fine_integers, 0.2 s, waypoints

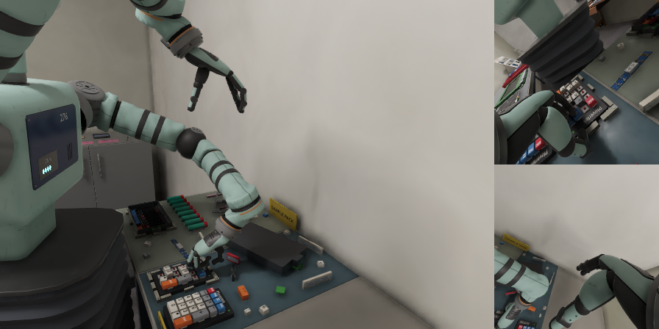R 403 3 1225, 0 0 -100, 100 0 0, 81, tips 13 -10 103, 18 89 104, 3 90 105. L 376 30 822, 1 16 -99, 93 37 7, 16, tips 14 -19 91, 15 -58 87, 5 -37 62. Base. Camera 391 -612 1297, 12 95 -30, 99 -12 2
40287,344,122511,22206,22213,6,8060,1259,-1033,10330,1784,8897,10428,338,8962,10529,37595,3041,82163,-17103,-25291,-2067,1630,1398,-1864,9054,1491,-5811,8743,542,-3697,6239,0,0,0

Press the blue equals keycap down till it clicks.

40504,350,122456,22218,22224,-24,8060,1258,-1031,10331,1784,8896,10429,337,8961,10529,37954,3369,81026,-17109,-25354,-2322,1768,1403,-1852,9054,1291,-6111,9543,544,-3702,6176,4,1,1
